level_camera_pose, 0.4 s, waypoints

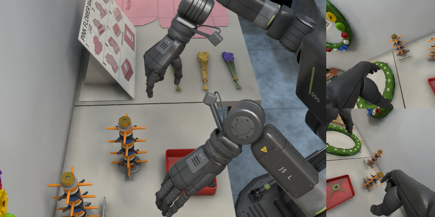R -7 708 766, -1 100 0, -82 -1 -58, 47, tips 15 4 124, 15 89 126, 6 44 74, -10 41 66, -21 40 59. L 42 734 463, 0 100 0, 93 0 37, 96, tips 15 12 123, 21 -106 124, 4 -106 125, -13 -107 122, -28 -104 102. Camera 973, -1 72 70, 100 1 0
R498677442499600500418499442047t500500500i500500500m500500500r500500500l500500500 L510684366500600500593500537096t500500500i500500500m500500500r500500500l500500500

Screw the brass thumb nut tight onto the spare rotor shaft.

R500678443499600500420499440047t499500500m500500499r500500499
